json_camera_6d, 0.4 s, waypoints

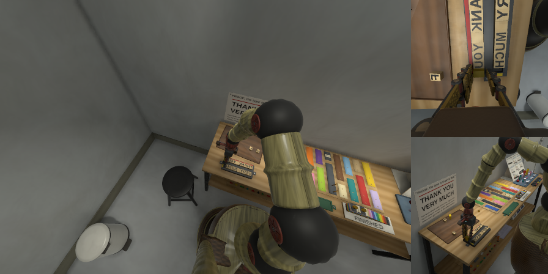R 154 152 982, 0 54 84, -33 79 -51, 33. Base. Camera 959, 0 -54 -84
{"arm": {"position": [0.154, 0.152, 0.982], "rotation": [0.944, 0.278, -0.180, -0.331, 0.793, -0.512], "gripper": 0.033}, "base": [0.000, 0.000, 0.000]}

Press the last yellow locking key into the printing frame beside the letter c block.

{"arm": {"position": [0.160, 0.136, 0.969], "rotation": [0.944, 0.278, -0.178, -0.331, 0.792, -0.513], "gripper": 0.033}, "base": [0.001, 0.000, 0.000]}
